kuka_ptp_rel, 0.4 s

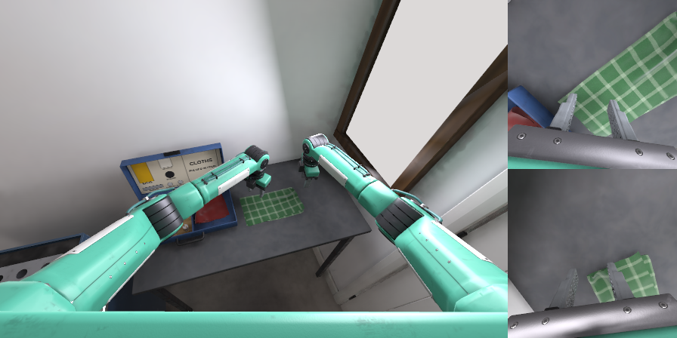R joints 48 18 -51 53 46 -82 111, 710 -223 79, 0 0 -100, -100 -6 0, 45. L joints 50 1 -63 51 44 -81 11, 658 -8 69, 1 0 -100, -55 -84 0, 47. Torso joints 841. Base. Head 0 49. Camera 135 -1 828, 65 0 -76, 0 -100 0

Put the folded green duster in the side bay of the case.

R: PTP_REL {A1 -2.30, A2 6.01, A3 4.09, A4 6.03, A5 0.47, A6 -2.79, A7 8.31}
R: GRIP(57.6)
L: PTP_REL {A1 -0.87, A2 -4.19, A3 2.92, A4 -1.23, A5 -3.90, A6 -1.89, A7 29.33}
L: GRIP(61.1)
